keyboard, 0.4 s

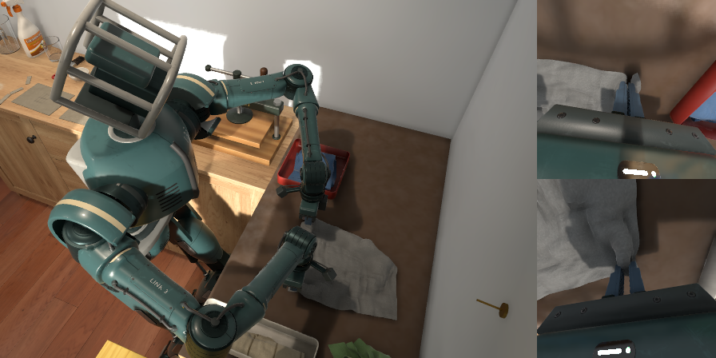R 78 1004 510, 0 100 1, -28 0 -96, 10. L 127 987 712, 1 100 1, 24 -1 97, 2. Base. Camera 1017, 0 75 66, 100 -1 0

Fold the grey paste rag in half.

R> x5 L> s1 x2
